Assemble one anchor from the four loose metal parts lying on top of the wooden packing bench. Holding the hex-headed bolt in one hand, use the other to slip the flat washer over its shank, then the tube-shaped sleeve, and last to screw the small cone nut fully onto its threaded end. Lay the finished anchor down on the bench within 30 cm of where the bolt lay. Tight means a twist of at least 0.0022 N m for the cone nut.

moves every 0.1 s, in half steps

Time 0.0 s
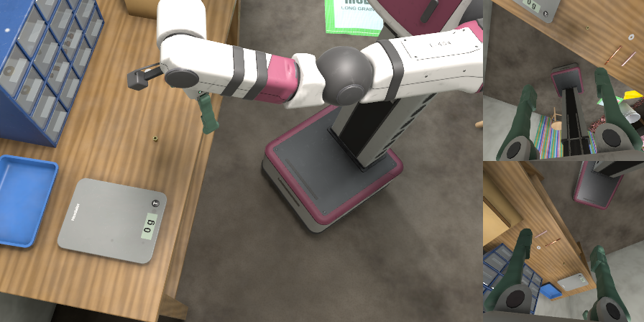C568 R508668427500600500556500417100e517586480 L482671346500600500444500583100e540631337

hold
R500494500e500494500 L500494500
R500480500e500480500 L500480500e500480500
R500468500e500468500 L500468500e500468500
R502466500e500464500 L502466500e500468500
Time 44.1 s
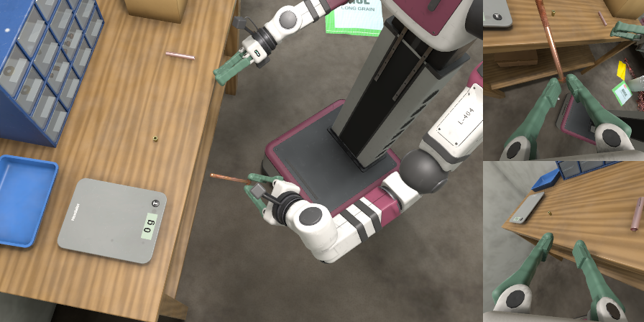C568 R491728398424541450485564576036e583690455 L512724328452564560530448580011e592686321

R520512496520470506500 L550534511506508468500
R530520498526458508500 L570548515506510452500
R536526502528448512500 L586558517503510442500
R536530504526444514500 L592558519503508438500
R534534504522442518500 L590554519501508440500
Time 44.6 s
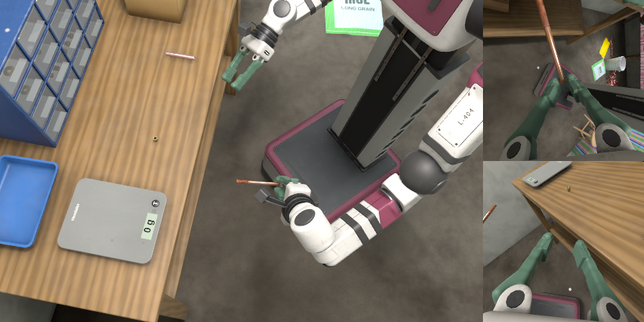C568 R500734398444549433448542574036e580689462 L532738332489575566508435575011e591685320

R530538508518442522500 L580544515499506448500
R528540512512444526500 L564532511498504458500
R526542516508446530500 L548522510498504470500
R520538520504450532500 L530512506498504480500
R514530522500460532500 L512504504
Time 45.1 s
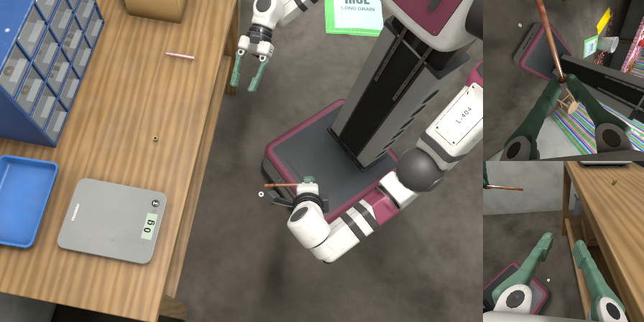C568 R507745401472546416409516539036e571690466 L548746335519574564488437576011e590685322

R510524520498470528500 L502500502500500498500
R506516516498480520500
R504510512498488514500 L500500498
hold
hold
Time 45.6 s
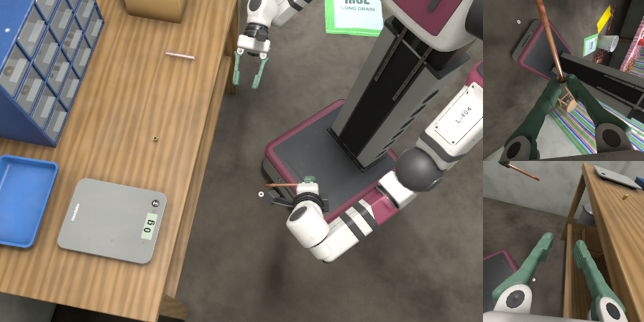C568 R509749405480540411403501522036e566691466 L548747335519574564487437576011e590685322

hold
R500502500 L500500500
R500506500 L500506500
R500512500e500514500 L500514500e500514500
R500520500e502522502 L500520500e502526500
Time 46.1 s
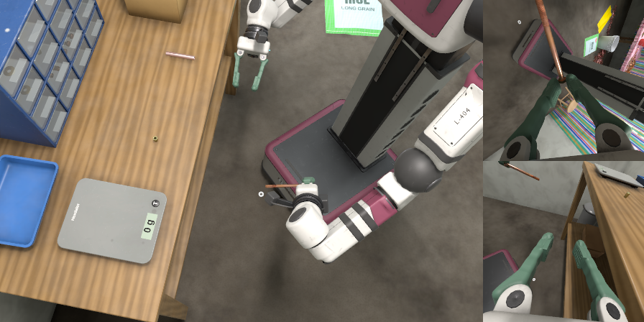C568 R509751405480540411403501522036e565692466 L548749335519574564487437577011e589686322

R500526500e500528502 L500526500e502530500
R500532500e500532502 L500530500e500534500
R500538500e500538500 L500538500e500538500
R500544500e498540498 L500544500e498538500
R500550500e494542494 L500550500e496536498
